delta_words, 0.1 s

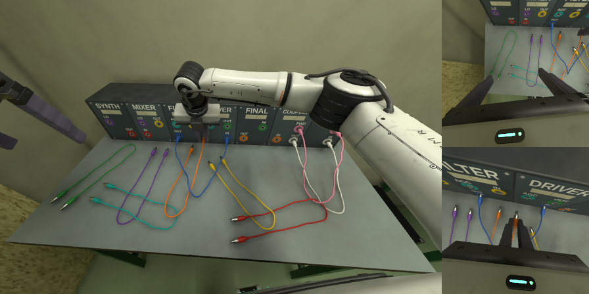R -66 376 419, 1 96 30, 100 0 -3, 13. L -376 209 232, -4 96 29, 99 0 13, 128. Base. Head -8 45. Camera 469, 0 71 71, 100 0 0

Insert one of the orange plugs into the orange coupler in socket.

R right 22 up 41 near 7 ccw 7 close 13 L right 0
